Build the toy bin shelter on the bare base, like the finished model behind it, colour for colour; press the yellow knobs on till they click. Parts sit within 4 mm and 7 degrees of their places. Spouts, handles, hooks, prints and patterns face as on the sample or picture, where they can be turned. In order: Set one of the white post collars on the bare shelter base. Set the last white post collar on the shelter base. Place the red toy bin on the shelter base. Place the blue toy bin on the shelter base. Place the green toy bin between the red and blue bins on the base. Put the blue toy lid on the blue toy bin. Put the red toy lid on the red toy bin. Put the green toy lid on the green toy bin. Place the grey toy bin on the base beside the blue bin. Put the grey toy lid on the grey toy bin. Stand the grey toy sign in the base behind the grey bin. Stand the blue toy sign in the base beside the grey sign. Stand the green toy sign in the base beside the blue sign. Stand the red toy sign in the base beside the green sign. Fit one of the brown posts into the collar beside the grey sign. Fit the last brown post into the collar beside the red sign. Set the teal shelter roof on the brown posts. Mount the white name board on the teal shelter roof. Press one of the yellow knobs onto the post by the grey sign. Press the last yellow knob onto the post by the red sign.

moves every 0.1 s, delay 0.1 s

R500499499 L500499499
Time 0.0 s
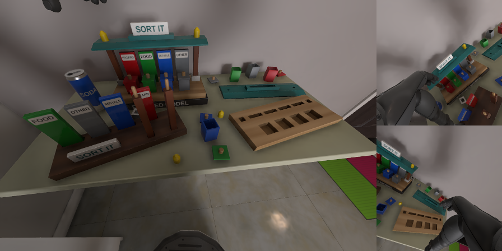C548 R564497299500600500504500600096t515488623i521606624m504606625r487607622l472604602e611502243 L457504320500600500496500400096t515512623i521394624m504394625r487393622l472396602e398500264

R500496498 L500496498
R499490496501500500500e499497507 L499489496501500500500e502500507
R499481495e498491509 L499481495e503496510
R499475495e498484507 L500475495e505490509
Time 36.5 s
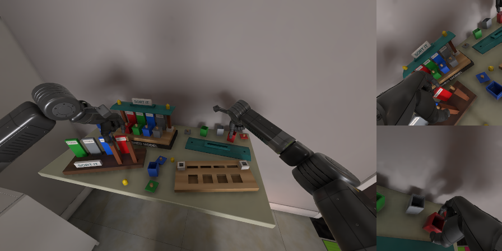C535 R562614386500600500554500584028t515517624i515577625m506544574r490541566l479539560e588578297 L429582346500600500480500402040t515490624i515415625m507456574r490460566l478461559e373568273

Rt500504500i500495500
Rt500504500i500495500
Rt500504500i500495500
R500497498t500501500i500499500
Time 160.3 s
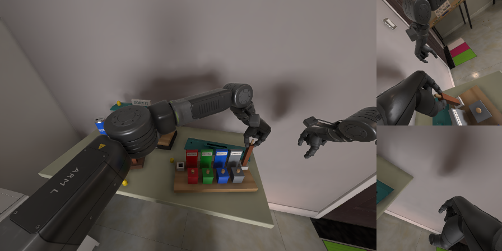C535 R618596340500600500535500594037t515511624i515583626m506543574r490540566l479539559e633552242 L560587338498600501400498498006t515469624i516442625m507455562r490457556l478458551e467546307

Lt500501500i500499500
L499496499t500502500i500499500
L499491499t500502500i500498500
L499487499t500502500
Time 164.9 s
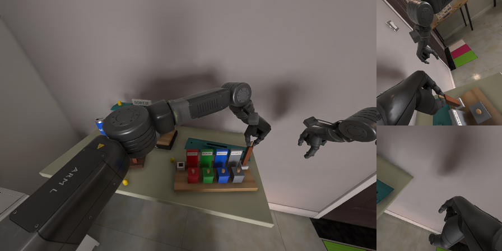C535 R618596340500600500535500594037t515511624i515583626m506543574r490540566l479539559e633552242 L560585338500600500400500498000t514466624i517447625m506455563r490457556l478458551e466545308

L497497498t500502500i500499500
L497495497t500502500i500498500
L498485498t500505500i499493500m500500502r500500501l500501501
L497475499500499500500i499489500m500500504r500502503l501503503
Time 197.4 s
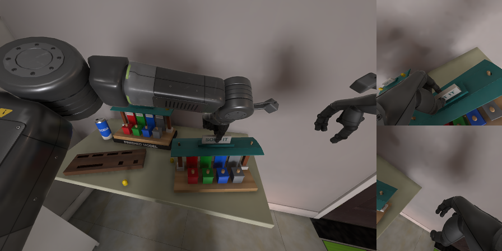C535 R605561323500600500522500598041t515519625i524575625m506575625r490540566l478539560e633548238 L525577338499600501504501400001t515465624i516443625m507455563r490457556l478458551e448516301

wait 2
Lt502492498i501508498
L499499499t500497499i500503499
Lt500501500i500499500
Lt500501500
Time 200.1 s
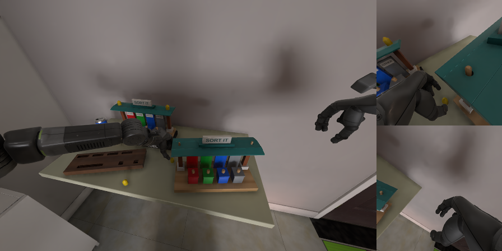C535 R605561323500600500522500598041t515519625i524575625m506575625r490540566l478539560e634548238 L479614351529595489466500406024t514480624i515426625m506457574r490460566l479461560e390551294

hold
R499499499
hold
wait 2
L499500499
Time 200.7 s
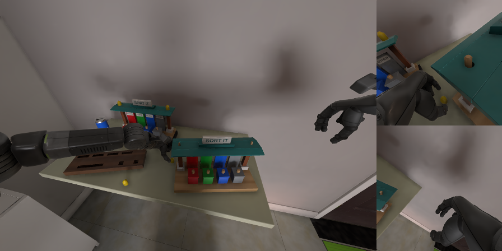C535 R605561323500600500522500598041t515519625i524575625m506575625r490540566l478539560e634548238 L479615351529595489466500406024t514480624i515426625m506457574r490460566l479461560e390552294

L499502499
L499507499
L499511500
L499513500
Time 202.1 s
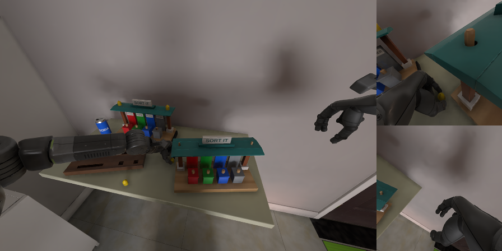C535 R605561323500600500522500598041t515519625i524575625m506575625r490540566l478539560e634548238 L479622351529595489466500406007t515469625i515437626m506457574r490460566l479461560e390556294

Lt501487496i502513495m500500497r500500497l500500497
Lt502480493i503519492l501500497
L499497501t502480493i503518493m500500497r500500497
L500486507500501500500t502480493m500500497r500500497l501499498
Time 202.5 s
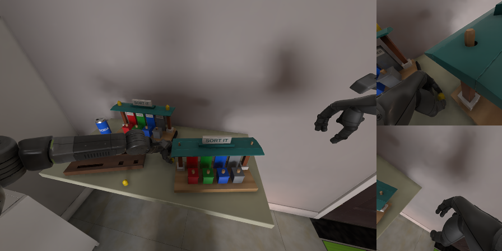C535 R605561323500600500522500598041t515519625i524575625m506575625r490540566l478539560e634548238 L479622351529595489466500406005t515468624i516440624m506456571r490460563l479461557e390556294

L504474516m500500497l501499498
L512466527500502500500m500500497r500500497l500500498e517483512
L521464533500502500500m500500497l500500498e529482519
L533464527501503500500m500500497r500499497l500500498
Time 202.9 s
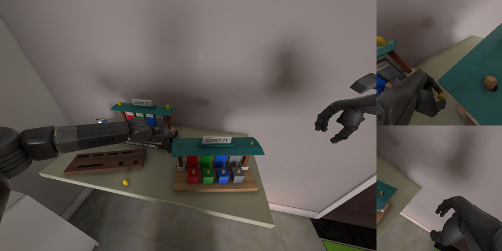C535 R605561323500600500522500598041t515519625i524575625m506575625r490540566l478539560e634548238 L484610360529595488464500407005t515468624i516440625m506456567r490460559l479460554e397550299

L542463515501503500500
L546465502m500500497r500499498l500499498
L547464494500502500500e535480513
L547464488500502500500e534479510
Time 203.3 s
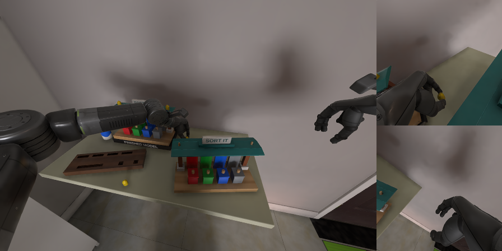C535 R605561323500600500522500598041t515519625i524575625m506575625r490540566l478539560e633548238 L499598364528595488461500408005t515468624i516440625m506456564r490459557l478459552e407546304

L545465485501503500500m500499499r500499499l500499499e532478507
L546465482501503499500
L545468481
L546469479500502500500
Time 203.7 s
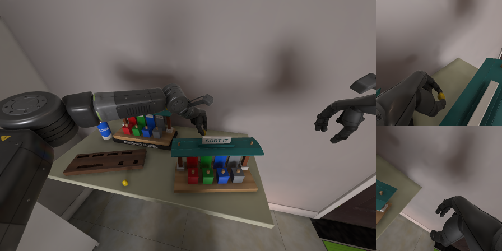C535 R605561323500600500522500598041t515519625i524575625m506575625r490540566l478539560e633548238 L518584357528595487457500409005t515468624i516440625m506455563r490458556l478458551e420537307

L547471477500503500500e538482501
L548475475500503500500e541482499
L549480475500503499500e541486498
L550491474500503500500
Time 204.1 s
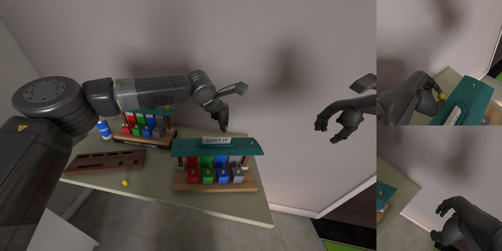C535 R605561323500600500522500598041t515519625i524575625m506575625r490540566l478539560e633548238 L540573347527595486454500411005t515468624i516440625m506455563r490458556l478458551e440529307

L550501475500503499500
L542510479e537511501
L531512485501502499500e527515502
L515508492e517511502
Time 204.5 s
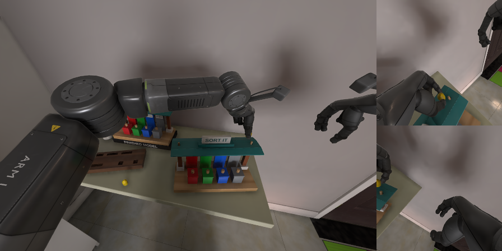C535 R605561323500600500522500598041t515519625i524575625m506575625r490540566l478539560e633548238 L557575339527595485451500413005t515468624i516440625m506455563r490458556l478458551e454532307

hold
L498499499500500500500
hold
hold
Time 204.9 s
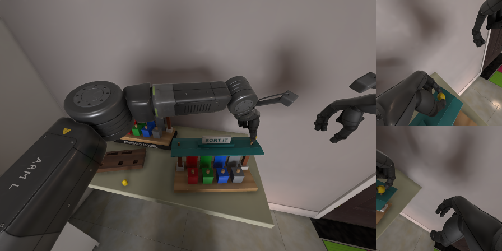C535 R605561323500600500522500598041t515519625i524575625m506575625r490540566l478539560e633548238 L559576338527595485450500413005t515468624i516440625m506455563r490458556l478458551e455533307

L500500499499500501500
L500502499497500503500
L500504499497500504500
L500504499
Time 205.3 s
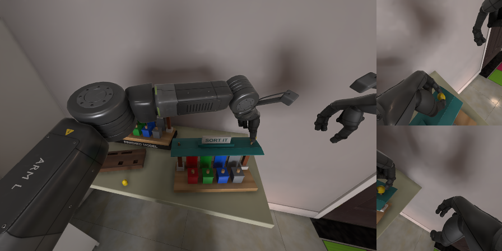C535 R605561323500600500522500598041t515519625i524575625m506575625r490540566l478539560e633548238 L559577338525595483450497413005t515468624i516440625m506455563r490458556l478458551e456533307

L499505499
L498504499500500500500t503480493r499499500
L498504500
L499504500
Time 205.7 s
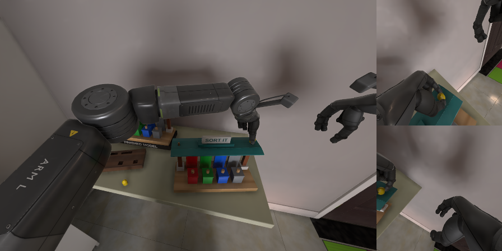C535 R605561323500600500522500598041t515519625i524575625m506575625r490540566l478539560e633548238 L559579338523596482450495413005t515468624i516440625m506455563r490457556l478458551e458534307

L499504500
L499504499
L499504499e502508503
L499504499e501513503
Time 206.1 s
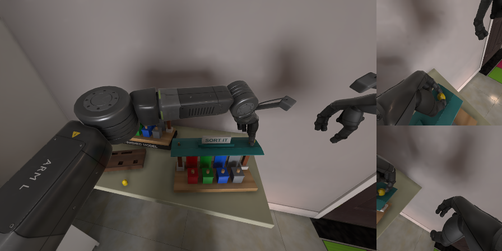C535 R605561323500600500522500598041t515519625i524575625m506575625r490540566l478539560e633548238 L559581338523596482450495413005t516468624i516440625m506455563r490457556l478458551e458536308

L499504499
hold
hold
L499501499t501490497i501509497
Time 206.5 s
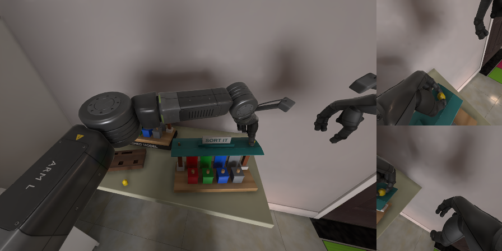C535 R605561323500600500522500598041t515519625i524575625m506575625r490540566l478539560e633548238 L559582338523596482450496413005t516467624i516440624m506455563r490457556l478458551e458538309

L499499499t499500500i500501500
L499498499t500501500i500499500
Lt500501500i500499500
Lt500501500i500498500
L499497499t500502500i500498500
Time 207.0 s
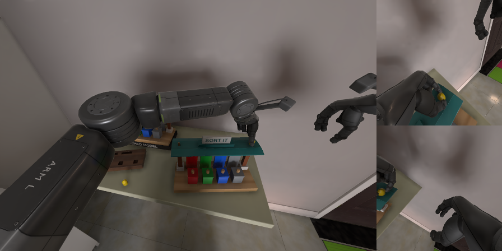C535 R605561323500600500522500598041t515519625i524575625m506575625r490540566l478539560e633548238 L559581338523596482450495413008t516470624i516437625m506455563r490457556l478458551e458538308

L499486499t500507500i500493500m500501504r500501502l500501503
L497475499m500502507r500502506
L486470497t499505500i499495500m500501508r500501505l501502506
L472474495501499501500m500500506l501501503
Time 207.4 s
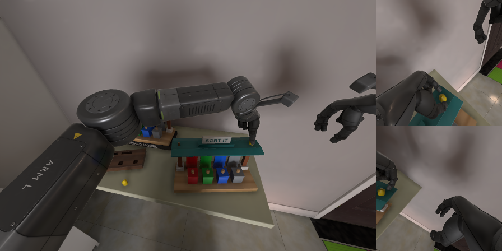C535 R605561323500600500522500598041t515519625i524575625m506575625r490540566l478539560e633548238 L559575338523596482450495413017t516476624i516431625m506457568r490459560l478459554e456535308

L457482493502498502500m500499504r500500502l500500503e465482499
L447490492502498503500m500500502r500500502l500500502
L442495491502498504500m500500502r500500502
L442497491501498504500r500500502l501500501
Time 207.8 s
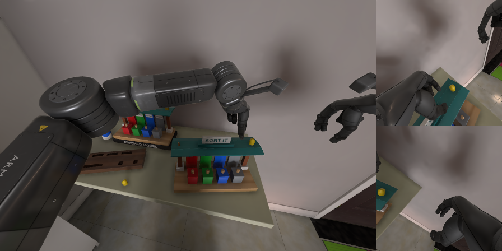C535 R604561323500600500522500598041t515519625i524575625m506575625r490540566l478539560e633548238 L544569336521597485452496412019t515477624i515429625m507457573r490459563l478460557e443530308

L443497491502498504500l501500501e451496492
L443499491502498504500e451497489
L443501491502498504500r500501501e453497486
L443504491501498503500l500501501e453501484
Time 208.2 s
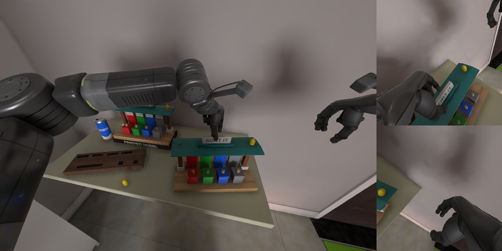C535 R605561323500600500522500598041t515519625i524575625m506575625r490540566l478539560e633548238 L521569334517598488455497411019t515477624i515429625m507457574r490459565l479460559e423528305

L444509492501498503500e452505482
L444514492501498504500r500500501
L445517492502499504500
L446519492502499504500
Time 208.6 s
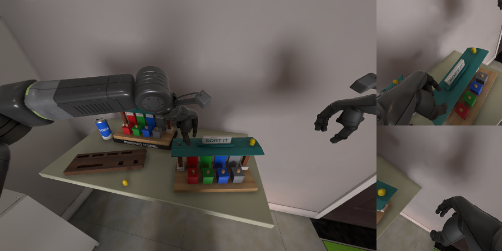C535 R605561323500600500522500598041t515519625i524575625m506575625r490540566l478539560e633548238 L499573331513599491458497409019t515477624i515429625m507457574r490460566l478461560e404530298

L448522492502498503500
L450525492502498503500e462516472
L451529492501498503500
L452531493501498503500
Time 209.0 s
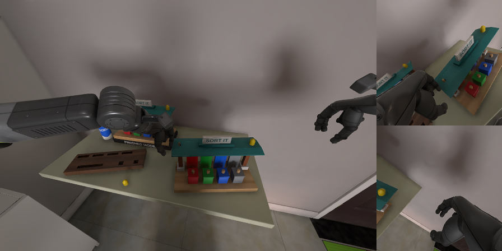C535 R605561323500600500522500598041t515519625i524575625m506575625r490540566l478539560e634548238 L475583328508599495461498408019t515477624i515429625m507457574r490460566l478461560e383539285

L453532493501498503500
L453534493502499503500
L454533493502499503500
L454533493502498503500
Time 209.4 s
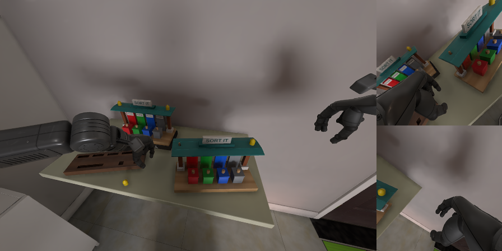C535 R605561323500600500522500598041t515519625i524575625m506575625r490540566l478539560e634548238 L457597326505600497463499407019t515477624i515429625m507457574r490460566l478461560e371549271

L454533494502498503500
L455532494501498503500
L464529495501499502500
L475524496501499501500
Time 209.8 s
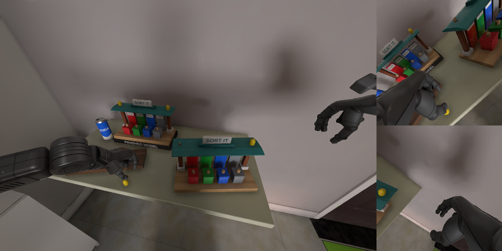C535 R605561324500600500522500598041t515519625i524575625m506575625r490540566l478539560e634548238 L438610324501600499465499406019t515477624i515429625m507457574r490460566l478461560e364556255

L487515498
hold
hold
hold
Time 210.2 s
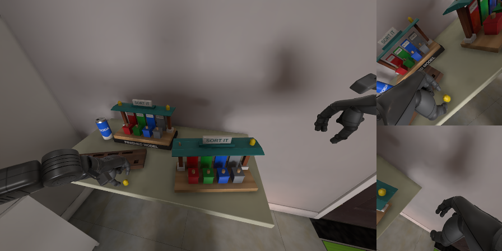C535 R605561324500600500522500598041t515519625i524575625m506575625r490540566l478539560e634548238 L434615323501600500466500406019t515477624i515429625m507457574r490460566l478461560e363558252

hold
hold
L500499502
hold
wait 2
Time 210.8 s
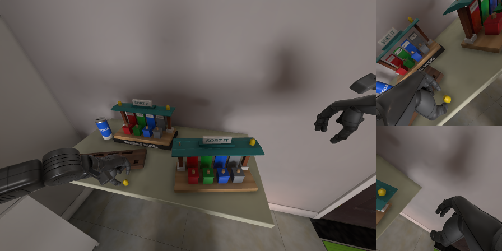C535 R605561324500600500522500598041t515519625i524575625m506575625r490540566l478539560e634548238 L434615324501600500466500406019t515477624i515429625m507457574r490460566l478461560e363558253

L501507499t500498500i500501500
L501513498t500496500i500503500
L500516499
L500513500t500497500i500503500
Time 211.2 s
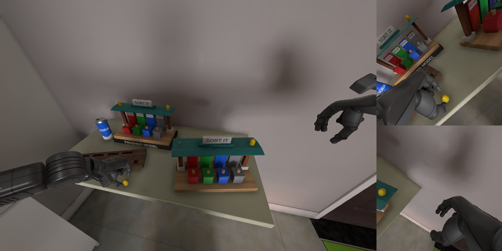C535 R605561324500600500522500598041t515519625i524575625m506575625r490540566l478539560e634548238 L434619323501600500466500406016t515475624i515431625m507457574r490460566l478461560e363558253

L500508500t500497500i500503500
Li500503500
Lt500497500i500503500
Lt500497500i500503500
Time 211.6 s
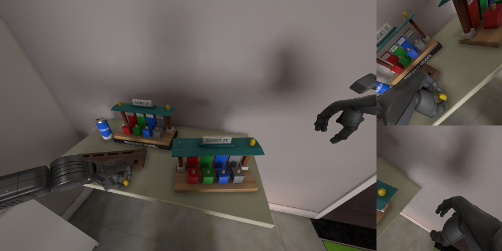C535 R605561324500600500522500598041t515519625i524575625m506575625r490540566l478539560e634548238 L434622323501600500466500406010t515471624i515435625m507457574r490460566l478461560e363559254

Lt500497500i500504500
L500498500t500497500
L505488501t500497500i501504500
L511476503500501501500t500497499i500504499r500500499e503491511
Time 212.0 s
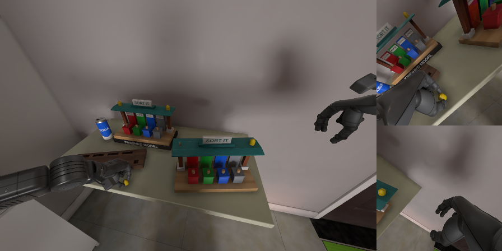C535 R605561324500600500522500598041t515519625i524575625m506575625r490540566l478539560e634548238 L435620323501600500466500406007t515469624i515437625m507457574r490460566l478461560e363559254

L522466506500502501500t501489496i502511496m500500497r500500497l501499498e507486522
L531462509500503500500t502481493i503518493
L536462510500503500500t502481493i503518493m500500497r500500497l501499497
L538463511500503500500i503518493m500500497r500500497
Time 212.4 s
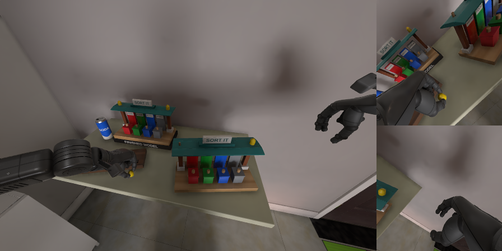C535 R605561323500600500522500598041t515519625i524575625m506575625r490540566l478539560e634548238 L446606326500600500463500407004t516467623i516439625m507457571r490460563l479460557e367553265

L539464510500503500500m500500497l500500498
L540465510500504500500m500500497r500500497l500500498e524477535
L540466510500504500500m500500497l500500498e527476534
L540466511500504499500m500500497r500499497l500499498e530477532
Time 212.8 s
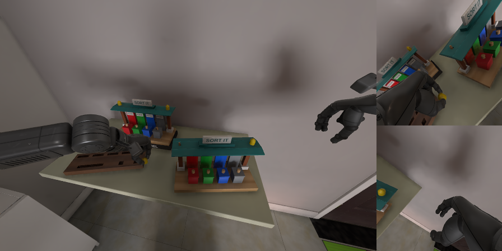C535 R605561323500600500522500598041t515519625i524575625m506575625r490540566l478539560e634548238 L462592330500600500458500409004t516467623i516439625m507456567r490460560l479460554e377544279

L540467511500503499500e531477529
L541468511500503499500m500500497r500499497l500499498
L543471511500504500500
L543477511500504500500
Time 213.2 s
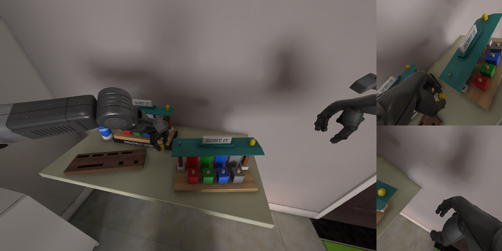C535 R605561323500600500522500598041t515519625i524575625m506575625r490540566l478539560e634548238 L479579335500600499454499411004t516467623i516439625m507456564r490459557l478459552e391535291

L537487510501503500500m500499499r500499499l500499499
L527496507501502499500
L514500503
hold
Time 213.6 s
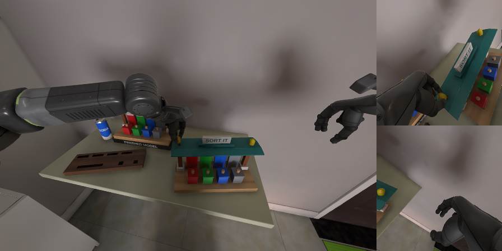C535 R605561323500600500522500598041t515519625i524575625m506575625r490540566l478539560e633548238 L491576338500600500451500413004t516467623i516439625m507455563r490458556l478458551e401533297

hold
hold
hold
hold
